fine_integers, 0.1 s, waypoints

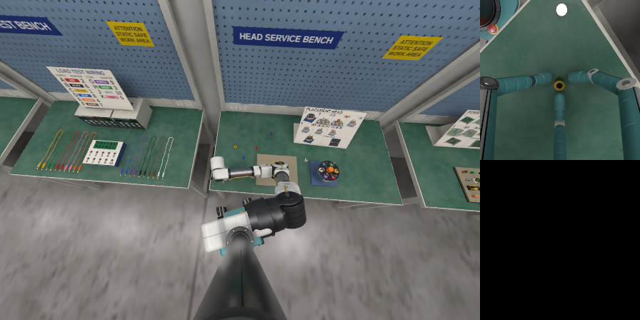R 370 26 13, 0 0 -100, 100 0 0, 27, tips 0 -20 199, 17 10 200, -18 10 199. Base. Camera 30 -20 1180, 35 -9 -93, -26 -96 0
36966,2575,1263,22152,22262,90,2714,0,-1996,19941,1707,979,19962,-1771,986,19923,0,0,0

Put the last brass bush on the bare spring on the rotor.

36935,2557,1245,22111,22217,53,1486,0,-1275,19942,1007,580,19965,-1225,706,19923,56,-34,6
